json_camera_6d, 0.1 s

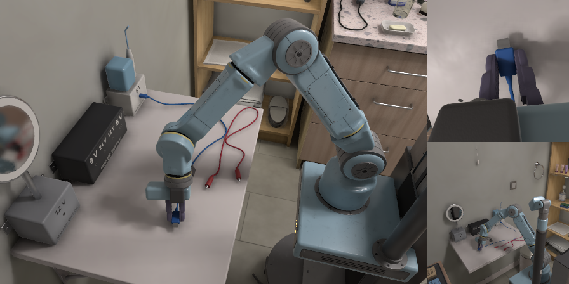R -84 185 859, 0 95 32, -100 -1 1, 19. Camera 770, 2 -71 -71
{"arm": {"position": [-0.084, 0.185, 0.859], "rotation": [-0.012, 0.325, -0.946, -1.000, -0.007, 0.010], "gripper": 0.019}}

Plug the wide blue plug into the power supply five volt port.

{"arm": {"position": [-0.095, 0.146, 0.850], "rotation": [-0.128, 0.300, -0.945, -0.990, -0.101, 0.102], "gripper": 0.001}}
